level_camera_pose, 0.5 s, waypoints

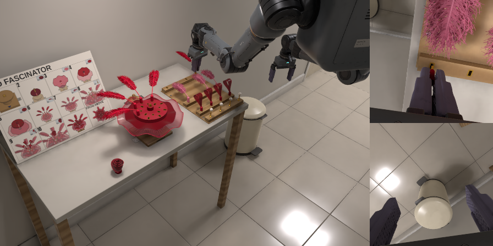R 544 881 1474, 0 100 0, -97 0 -23, 94. L 100 845 1474, -6 100 5, -72 0 -70, 8. Base. Camera 1703, 3 63 77, 100 -5 0
R636720619500600500403500477094 L525711619494600505428500430008 B500500500

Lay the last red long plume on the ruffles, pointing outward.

R636718618 L525709619494600505428500430006
